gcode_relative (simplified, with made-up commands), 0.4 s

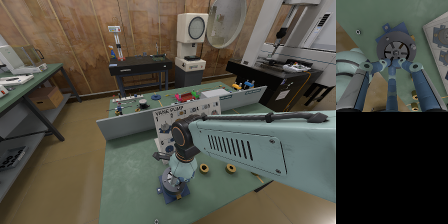R 250 157 103, -6 5 -100, 74 -67 -7, 2, tips 0 -12 146, 8 4 145, -6 4 145. Base. Camera 68 207 571, 79 -3 -62, -3 -100 0

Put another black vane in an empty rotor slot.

G91 G1 X-0.1 Y-0.1 Z-5.2 A0.0 B0.0 C0.0 S0.0
